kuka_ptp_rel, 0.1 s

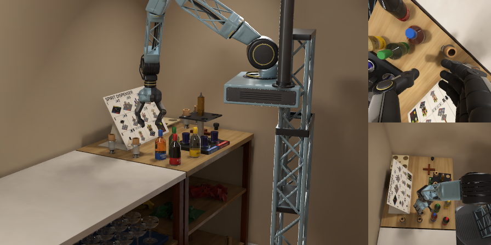R joints -13 50 -31 116 -123 -29 97, 624 -115 169, 1 2 -100, 92 39 2, 50, tips 0 -38 175, 30 35 178, 0 36 178, -30 35 178. Torso joints 708. Base. Camera -311 2367 827, 28 -93 -24, -96 -29 1

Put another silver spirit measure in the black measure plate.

PTP_REL {A1 -1.46, A2 1.20, A3 0.23, A4 -1.67, A5 -0.60, A6 -0.25, A7 -0.09}
GRIP(50.6)
